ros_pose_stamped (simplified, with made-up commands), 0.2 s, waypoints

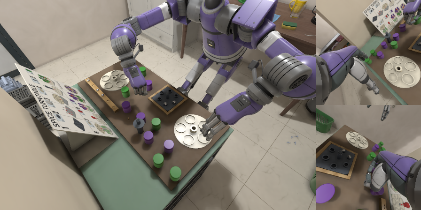R 566 -5 99, 0 -1 -100, 24 97 -1, 2, tips 18 34 106, 18 57 108, 7 45 65, -10 42 58. L 525 363 202, 0 0 -100, -93 38 -1, 96, tips 15 12 123, 21 -106 124, 4 -106 125, -13 -107 122. Base. Camera 845 431 652, -41 -47 -79, -73 68 -3
right_pose: {position: {x: 0.5660, y: -0.0048, z: 0.0987}, orientation: {x: 0.119, y: 0.993, z: -0.004, w: 0.002}}
right_gripper: {position: 0.0024}
right_thumb: {thumb_x: 0.0177, thumb_y: 0.0336, thumb_z: 0.1064}
right_index: {index_x: 0.0185, index_y: 0.0573, index_z: 0.1084}
right_middle: {middle_x: 0.0068, middle_y: 0.0447, middle_z: 0.0646}
right_ring: {ring_x: -0.0098, ring_y: 0.0420, ring_z: 0.0576}
left_pose: {position: {x: 0.5252, y: 0.3627, z: 0.2019}, orientation: {x: -0.559, y: 0.829, z: -0.003, w: 0.001}}
left_gripper: {position: 0.0960}
left_thumb: {thumb_x: 0.0151, thumb_y: 0.0120, thumb_z: 0.1231}
left_index: {index_x: 0.0211, index_y: -0.1057, index_z: 0.1242}
left_middle: {middle_x: 0.0040, middle_y: -0.1062, middle_z: 0.1253}
left_ring: {ring_x: -0.0125, ring_y: -0.1069, ring_z: 0.1216}
base: {forward: 0.0000, left: 0.0000, turn_left: 0.000}

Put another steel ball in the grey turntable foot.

right_pose: {position: {x: 0.5300, y: 0.0173, z: 0.0987}, orientation: {x: 0.067, y: 0.998, z: 0.001, w: 0.002}}
right_gripper: {position: 0.0000}
right_thumb: {thumb_x: 0.0178, thumb_y: 0.0376, thumb_z: 0.1044}
right_index: {index_x: 0.0193, index_y: 0.0525, index_z: 0.1060}
right_middle: {middle_x: 0.0069, middle_y: 0.0448, middle_z: 0.0647}
right_ring: {ring_x: -0.0098, ring_y: 0.0412, ring_z: 0.0581}
left_pose: {position: {x: 0.5250, y: 0.3626, z: 0.2019}, orientation: {x: -0.560, y: 0.828, z: -0.002, w: 0.002}}
base: {forward: 0.0004, left: -0.0004, turn_left: 0.000}
